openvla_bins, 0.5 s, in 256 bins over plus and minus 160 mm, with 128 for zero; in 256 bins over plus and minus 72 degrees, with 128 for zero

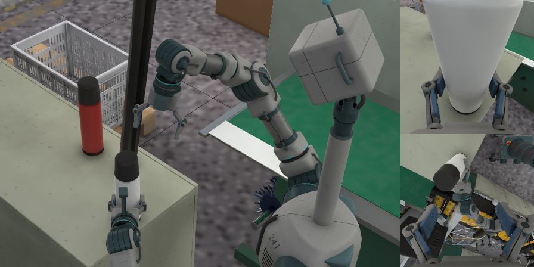R -111 -5 1699, -22 82 53, 96 28 -3, 96. L -203 187 1879, -3 -41 91, 100 2 4, 65. Base. Camera 1417, 4 -77 -63

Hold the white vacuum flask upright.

70 154 163 137 152 127 255 128 129 129 128 128 128 159 128 128 128
